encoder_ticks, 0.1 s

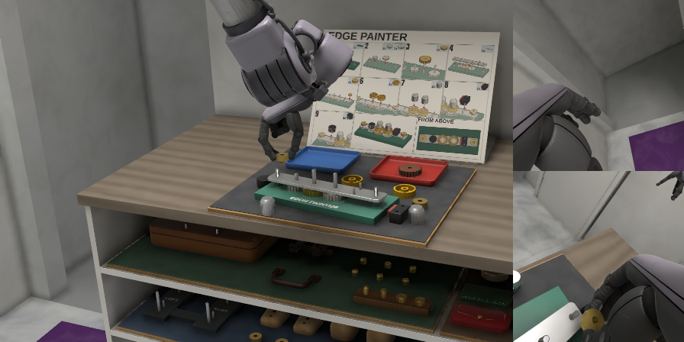R joints 8 24 84 61 -89 -86, 419 -336 91, 1 0 -100, 11 99 0, 19, tips 15 29 124, 22 64 125, 5 61 125, -12 42 56, -28 40 51. L joints 22 23 85 23 -70 -2, 592 425 230, 0 0 -100, -100 0 0, 96, tips 15 12 123, 26 -105 124, 5 -106 125, -16 -106 122, -40 -102 103. Torso joints 623. Base. Camera -985 -478 599, 92 13 -36, 11 -99 -7
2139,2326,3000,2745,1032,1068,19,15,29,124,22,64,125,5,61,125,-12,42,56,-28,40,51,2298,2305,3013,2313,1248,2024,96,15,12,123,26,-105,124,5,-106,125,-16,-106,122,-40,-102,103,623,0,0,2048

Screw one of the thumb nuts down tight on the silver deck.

2134,2312,3010,2735,978,1015,4,17,49,117,21,56,122,5,50,120,-12,43,56,-28,40,51,2299,2305,3013,2312,1249,2024,96,15,12,123,26,-105,124,5,-106,125,-16,-106,122,-40,-102,103,623,0,0,2048
